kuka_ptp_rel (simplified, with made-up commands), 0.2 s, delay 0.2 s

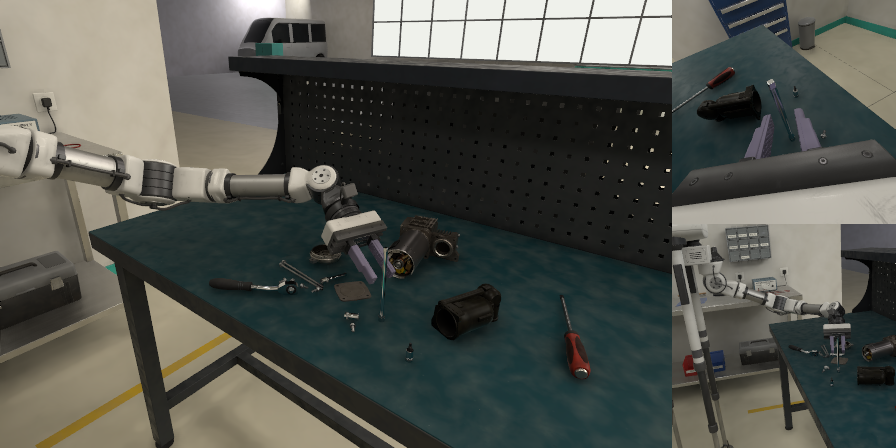R joints -10 62 77 75 69 57 62, 698 -466 94, -29 -82 -49, -94 33 0, 30. Torso joints 674. Camera 124 -827 478, 72 58 -40, 63 -78 1

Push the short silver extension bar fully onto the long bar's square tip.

PTP_REL {A1 -3.95, A2 2.67, A3 3.14, A4 4.96, A5 4.08, A6 -2.29, A7 -8.74}
